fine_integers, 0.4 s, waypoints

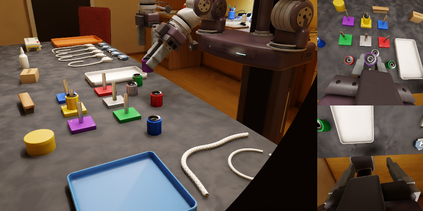R 395 -198 104, 0 0 -100, 0 -100 0, 94. L 545 45 111, 67 -20 -72, -27 -96 1, 34. Camera 980 721 328, -52 -75 -41, -82 57 0
39503,-19778,10436,-31412,-8,20,9400,54483,4541,11137,27844,-3809,11226,3375

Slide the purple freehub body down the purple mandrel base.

39562,-19777,10409,-31415,-9,17,9400,68328,8903,11424,28406,-2051,11530,2380
